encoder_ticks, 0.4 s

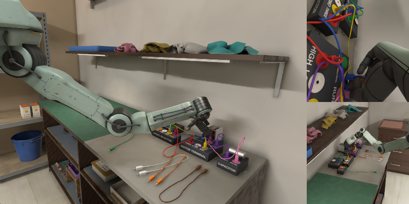R joints 36 49 58 47 -81 -106, 792 -322 79, 55 -20 -81, 45 89 8, 4, tips 23 39 129, 24 73 130, 8 52 90, -13 49 80. Torso joints 501. Base. Camera -25 -810 468, 65 72 -25, 75 -66 3
2456,2610,2707,2581,1132,837,4,23,39,129,24,73,130,8,52,90,-13,49,80,501,0,0,2048

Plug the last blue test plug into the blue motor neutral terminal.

2456,2610,2708,2582,1132,836,1,23,44,128,25,68,129,8,52,89,-13,48,80,501,0,0,2048
